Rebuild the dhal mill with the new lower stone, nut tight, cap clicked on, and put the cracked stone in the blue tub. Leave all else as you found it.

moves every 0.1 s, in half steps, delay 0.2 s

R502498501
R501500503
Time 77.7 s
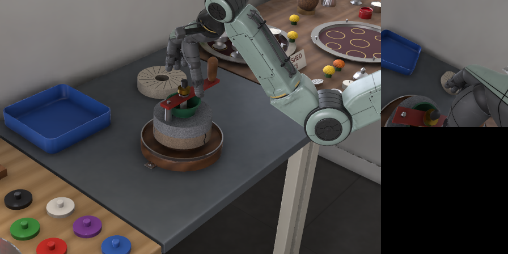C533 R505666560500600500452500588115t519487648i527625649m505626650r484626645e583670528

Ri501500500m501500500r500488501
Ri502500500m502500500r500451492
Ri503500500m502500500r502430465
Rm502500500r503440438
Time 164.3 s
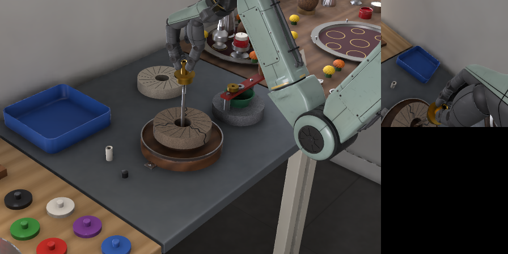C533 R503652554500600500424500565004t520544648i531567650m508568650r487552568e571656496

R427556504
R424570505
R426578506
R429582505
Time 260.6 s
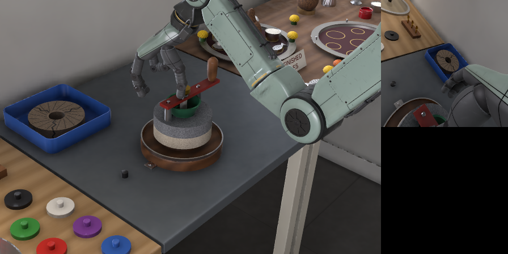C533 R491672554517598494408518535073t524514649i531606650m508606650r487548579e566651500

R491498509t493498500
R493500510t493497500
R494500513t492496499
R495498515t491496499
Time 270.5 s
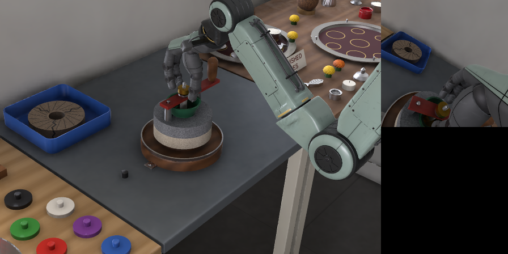C533 R505670554500600500444500583046t519523649i531589650m508589650r487549580e579660486

R477468478499496497500t500502500i500499500m500498500
R457490459499492497500t500505500i500496500m500495500
R442514445500490500500t500505500i500496500
R433534436500488500500t500505500i500496500m500495500
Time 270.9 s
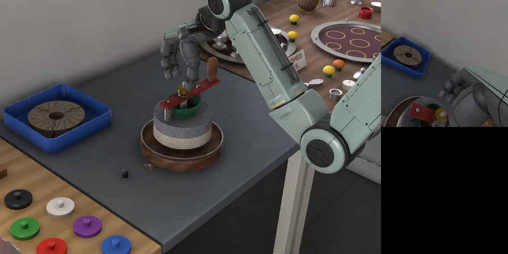C533 R499662549500600500441500581043t519525649i531588650m508587650r487549580e574658487

R431548436500488500500t500504500i500496500m500495500
R434560439499488502500t500504500i500496500
R441568443499486502500t500501500i500500501m500499500
R446578447499486502500t501511497i499495499m500495498r500500498
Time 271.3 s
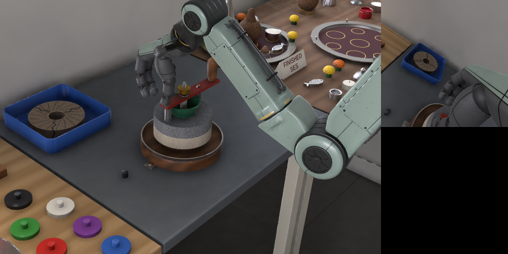C533 R484672535501600500434500575032t519530649i531582650m508581650r487549580e572659481

R451584454499488502500t500501500i500499500m500499500r500499500
R464588465499488502500t500506499i500495499m500497499r500500499
R475586474499490502500t501515496i499491498m499493498r500500498
R486568487501492503500t500498501i500500501m500502501r500500501
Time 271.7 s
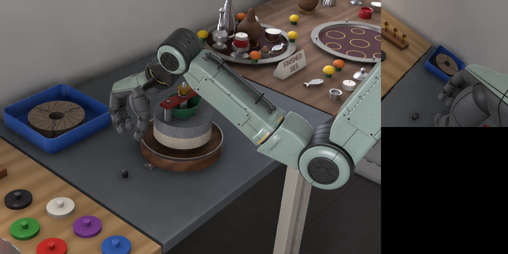C533 R474687525501600500428501569024t520535648i530580650m508578649r487548579e573661476

R495544496501494503500i500503501
R500522500r500500502
R502506501
Rt500498500
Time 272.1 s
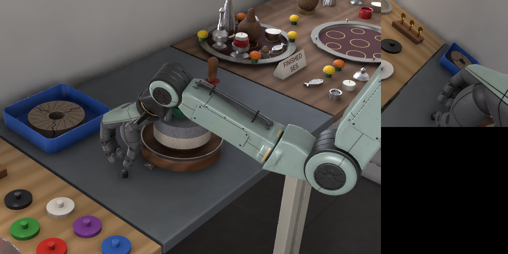C533 R472700523501600500424500565024t520535648i530579650m508579650r487548580e575661475

hold
R500502500
R504512500
R508522502
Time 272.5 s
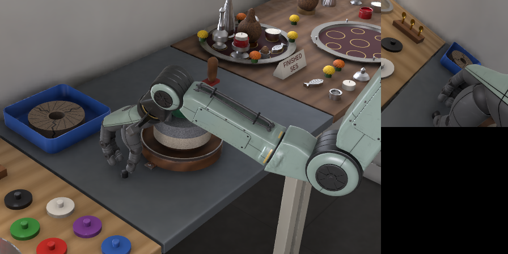C533 R472701523500600500424500565028t519533649i530579650m508580650r487548580e576662475

R506528501
R502526501
R500516500
hold
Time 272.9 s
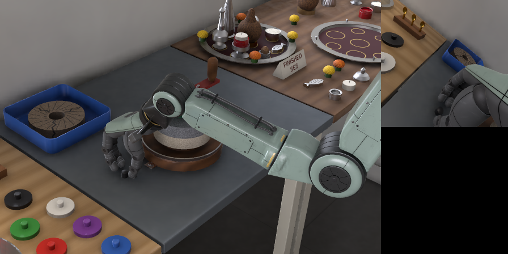C533 R473707523500600500424500565028t519532649i530579650m508580650r487548580e577662474

hold
Rt500502500i500498500m500498500
Rt500506500i500495500m500495500
Ri500495500m500495500
Rt500505500i500494500m500494500
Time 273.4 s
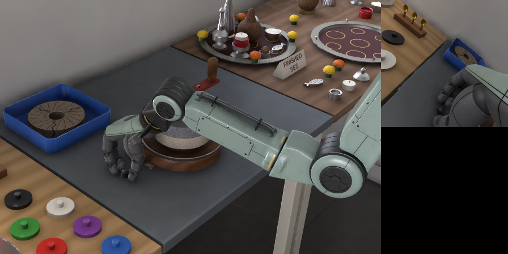C533 R473707523500600500424500565024t520534649i530578650m508578650r487548580e577662474

Rt500504500i500494500m500494500
Rt500504500i500494500m500494500
Rt500504500i500494500m500494500
Rt500505500i500494500m500494500
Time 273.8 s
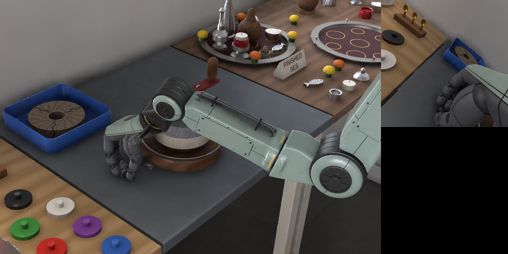C533 R473707523500600500424500565011t520540649i530570650m508570650r487548580e577662474

Rt500501499i500498499m500499499
Rt500506498i500498498m500498498r500500499
Rt501510497i499497498m500497498r500500496
hold
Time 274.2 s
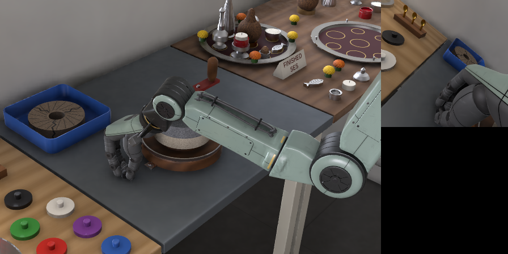C533 R473707523500600500424500565008t519541649i531568650m508568650r487548579e577662474

Rt501508498i499496499r500500496
Rm499496498r500500497
Rr500500497
Rr500500497
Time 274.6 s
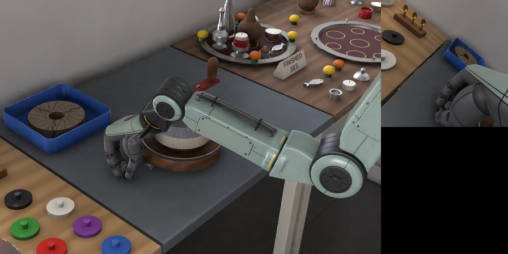C533 R473707523500600500424500565007t520542649i531568650m508568650r487548575e577662474

Rr500501497
R500496500
R500482500r500501497
R502462501
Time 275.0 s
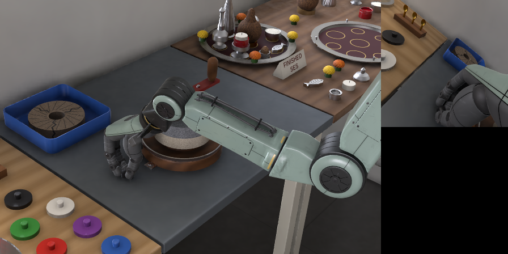C533 R473706523500600500424500565007t520542649i531568650m508568650r487549571e577662474

R508436506
R514420513r500501498
R521414521
R528414529
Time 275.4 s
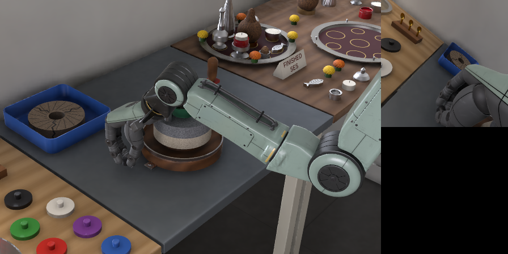C533 R475691525500600501424499565007t520542649i531568650m508568650r487550568e576662475

R538418536r500501499
R545426544
R550432549498500499500
R554438553
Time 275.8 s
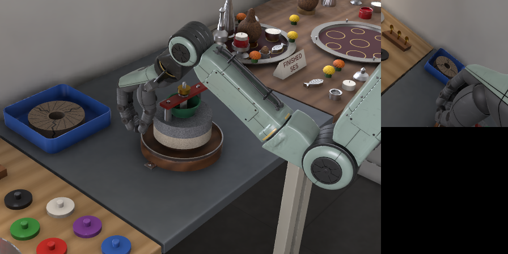C533 R484674533499600500424499565007t520542649i531568650m508568650r487551567e575660480

R557446557
R561452558
R559460557
R556470554
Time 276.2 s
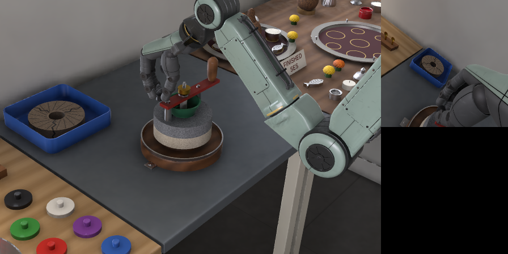C533 R496662546499600500424500565007t520542649i531568650m508568650r487551567e575659487

R543484541
R527496527
R514502511
hold
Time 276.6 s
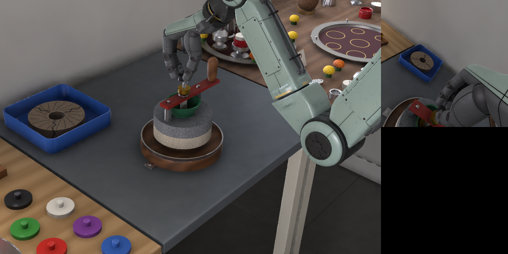C533 R505659554499600500424500565007t520542649i531568650m508568650r487551567e577658492

hold
R498500499
hold
R500504500502500501500
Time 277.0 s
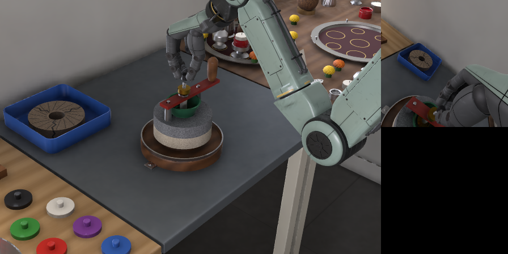C533 R505660554500600500424500565007t520542649i531568650m508568650r487551567e577658492

R501508498503500504500
R501508498503500504500
R501508498
R501510498
R500510500
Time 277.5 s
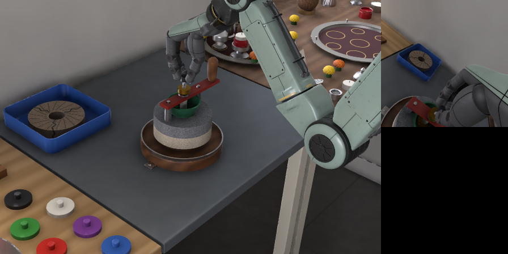C533 R505661554498600501424498565007t520542649i531568650m508568650r487551567e579659490

R499508502
R500506500
R501504498
hold
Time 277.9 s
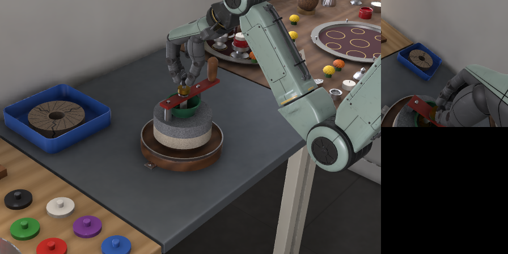C533 R505663554498600501424498565006t520542649i531568650m508568650r487551567e580660489

R500500500
hold
Rt500505498m500498499
Rt500502500i500499500m500499500
Rt500499500i500501500m500501500
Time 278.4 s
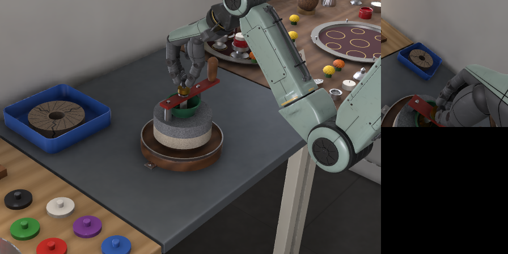C533 R505664554498600501424498565007t520542649i531568650m508568650r487551567e580660489

hold
Rt500499500i500501500m500501500
Ri500501500m500501500
Rt500497500i500503500m500503500
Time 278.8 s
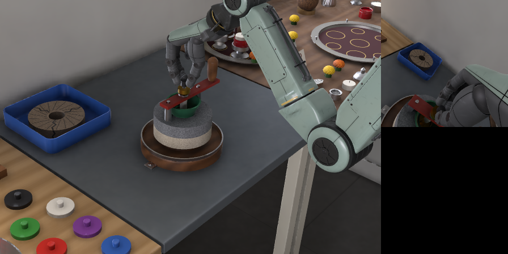C533 R505663554498600501424498565009t519541649i531569650m508569650r487551567e580660489

Rt500495500i500508500m500508500r500499504
Ri500506500m500506500r500498506
Rt500498500r500499506
Rr500499507
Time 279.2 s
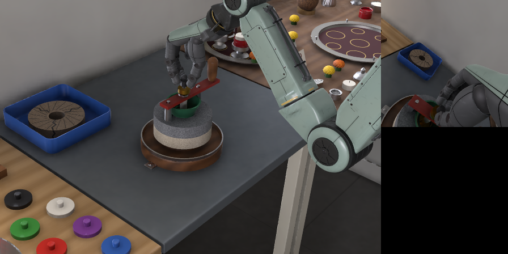C533 R505663554498600501424498565018t519537649i531575650m508574650r487551569e580660489

Rr500499506
Rr500499505
R500492500
R500486500t500503500i500497500m500498500r500500502
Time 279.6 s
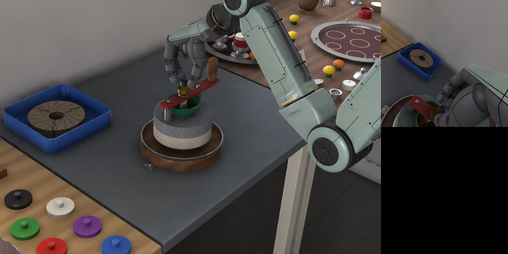C533 R505663554498600501424498565021t519536649i531576650m508576650r487549577e580660489

R500490500t500506500i500494500m500495500
Ri500494500
Rt500505500i500493500m500495500
Rt500505500i500494500m500495500
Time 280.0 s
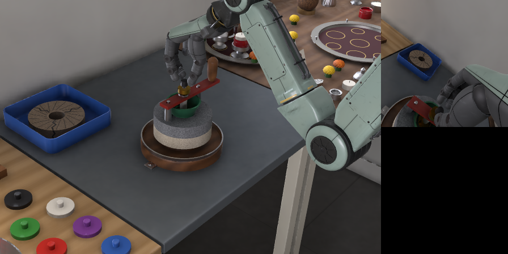C533 R505662554498600501424498565014t519540649i531573650m508573650r487549580e579659490

Rt500505500i500493500m500495500
Rt500505500i500494500m500495500
Rt500500499m500495500
Rt501506498i499495498m500498499
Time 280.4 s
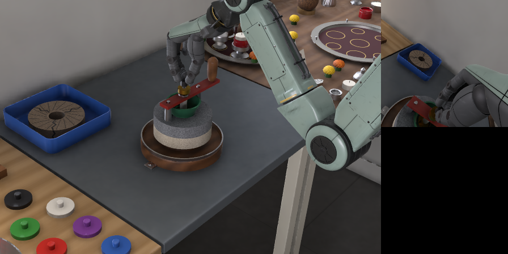C533 R505662554498600501424498565003t519544649i531566651m508567650r487549580e579659490

Rt501508497m500498498r500500498
Rt501509498i499496498m500497498r500500497
Rm500496498r500500496
Rt500505499
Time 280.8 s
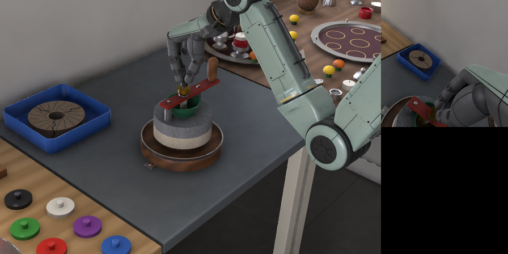C533 R505661554498600501424498565000t520547648i531561650m508566650r487549578e579659490

hold
hold
R500506500
R500510500
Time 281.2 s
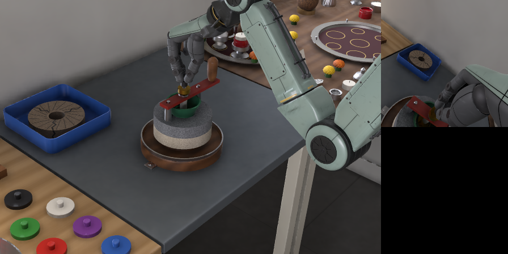C533 R505661554498600501424498565000t520547648i531561650m508566650r487549576e579659490

R500516500i499499500
R498520499t501506498i499498499m500497498
R498524499
R498528499
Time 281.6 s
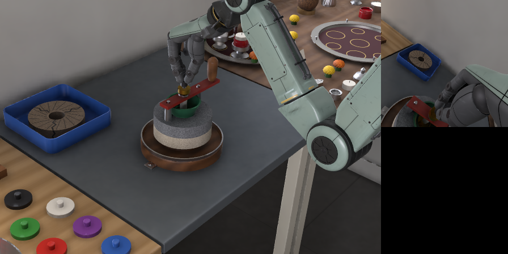C533 R505662554497600502424497565000t520547648i531561650m508566650r487549576e579659490

R498532499
R498534499
R498536499
hold
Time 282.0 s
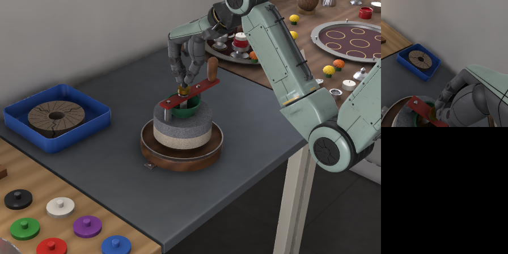C533 R505662554497600502424496565000t519547648i531561649m508566649r487549576e580660489

hold
R497520501
R498502499
R498478499
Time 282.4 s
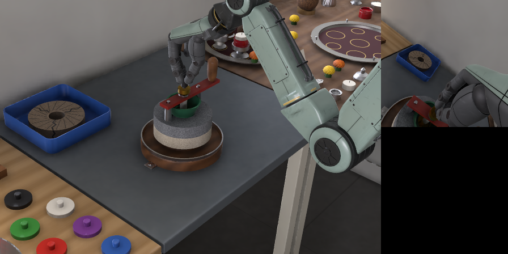C533 R505662554497600502424496565000t520548648i531561649m508566649r487549576e580660489

R502454496m500497499
R519438483t500495501i500506501m500506501r500500501
R537440474t500479502i501521502m500521502r500500503
R539456474t500469501i502527501m500530501r500500504
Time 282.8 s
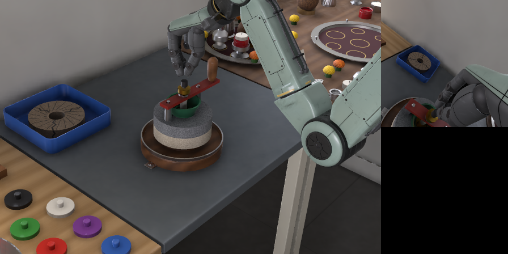C533 R508652552498600502424497565000t520548648i531564650m508568649r487549576e577658492

R533474478t500473500i500527500m500524500
R518490486i499517499
hold
R500500500
